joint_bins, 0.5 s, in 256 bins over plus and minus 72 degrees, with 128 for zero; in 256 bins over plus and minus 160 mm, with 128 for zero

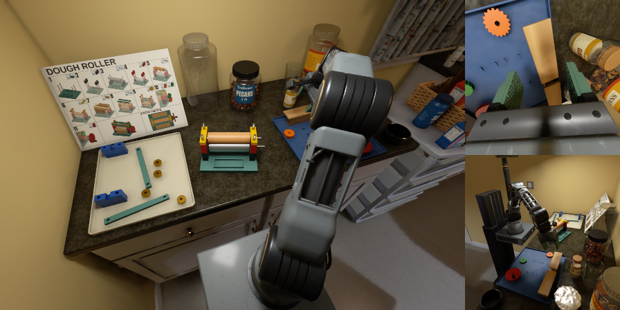R joints 39 30 80 14 55 -135, 525 -329 140, 34 -2 -94, 94 -1 34, 66. Torso joints 520. Base. Camera 12 142 602, 59 -20 -78, -32 -95 0

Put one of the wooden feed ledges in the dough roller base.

132 141 118 136 125 115 180 128 128 128 128
